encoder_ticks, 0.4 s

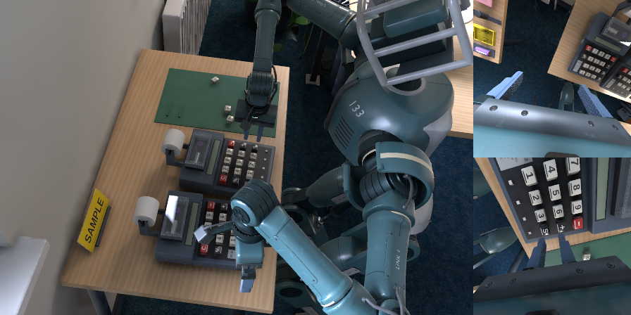R joints 101 30 -112 123 -91 71 4, 338 -85 867, 0 0 -100, 100 -5 0, 25. L joints 117 85 -90 116 -75 113 -138, 328 402 1066, 0 0 -100, 15 -99 0, 110. Torso joints 354. Base. Camera 353 848 1963, 2 -61 -79, -99 -11 7
3195,2392,769,3448,1008,2855,2096,25,3385,3020,1024,3365,1195,3339,480,110,354,0,0,2048

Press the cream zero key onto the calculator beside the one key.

3211,2562,745,3390,1028,2872,1844,25,3385,3020,1024,3365,1195,3339,480,110,354,0,0,2048
